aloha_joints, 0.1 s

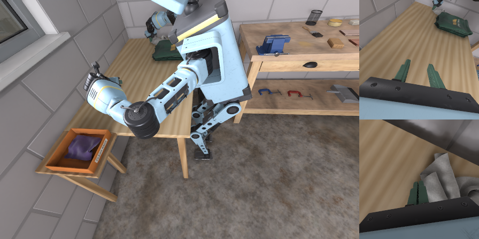R joints 105 54 -109 29 -86 46 30, 590 -740 828, 30 -38 -87, -74 -67 4, 2. L joints 103 64 -78 104 -54 53 -53, 518 195 1003, 15 -80 -58, -98 -18 0, 45. Torso joints 414. Base. Camera 49 820 1481, 14 -62 -77, -99 -12 -8
[1.801, 1.110, -1.359, 1.822, -0.948, 0.917, -0.932, 0.41, 1.839, 0.934, -1.894, 0.511, -1.501, 0.809, 0.520, 0.01, 0.414, 0.000, 0.000, 0.000]

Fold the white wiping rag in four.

[1.801, 1.110, -1.359, 1.821, -0.948, 0.916, -0.931, 0.41, 1.917, 1.020, -1.914, 0.657, -1.552, 0.841, 0.571, 0.00, 0.414, 0.000, 0.000, 0.000]
